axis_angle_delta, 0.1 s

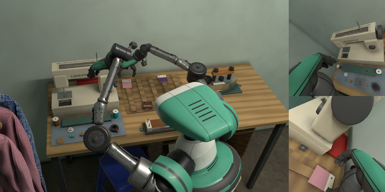R 733 -341 864, 8 -5 -100, 74 67 3, 65, tips 15 7 124, 24 86 125, 6 87 125, -10 40 66, -22 39 60. L 549 26 1156, 0 0 -100, -100 0 0, 96, tips 15 12 123, 21 -106 124, 4 -106 125, -13 -107 122, -28 -104 102. Base. Camera -176 752 1986, 43 -61 -67, -80 -60 4

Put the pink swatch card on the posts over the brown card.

right position: 1.4 -1.3 -1.3; rotation: -0.30 -0.12 0.94 2.1; gripper: 6.4; thumb: 0.0 0.0 0.0; index: 0.0 0.0 0.0; middle: 0.0 0.0 0.0; ring: 0.0 0.0 0.0; little: 0.0 0.0 0.0
left position: 0.0 0.0 0.0; rotation: -0.32 0.90 -0.28 0.1
base: 0.0 0.0 0.0
